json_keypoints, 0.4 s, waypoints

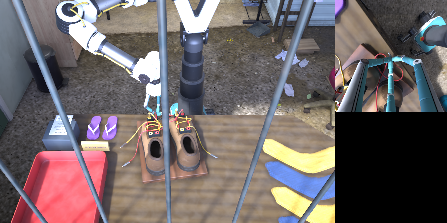R 343 -239 828, 0 0 -100, -27 96 0, 1, tips 0 -5 199, 8 5 200, -6 2 199. Base. Camera 1298 -304 1835, -69 8 -72, 14 99 -2
{"arm": {"points": [342.9, -239.8, 947.9, 345.5, -249.5, 827.9, 340.0, -229.4, 827.9], "thumb": [0.0, -5.4, 199.0], "index": [7.7, 5.0, 199.5], "middle": [-5.6, 2.0, 199.0]}, "base": [0.0, 0.0, 0.000]}

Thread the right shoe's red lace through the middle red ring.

{"arm": {"points": [349.0, -239.6, 969.4, 351.3, -248.9, 849.4, 346.0, -229.7, 849.5], "thumb": [0.0, 0.3, 197.1], "index": [-1.3, -0.7, 196.1], "middle": [2.1, -1.5, 196.1]}, "base": [-0.1, 0.1, 0.000]}
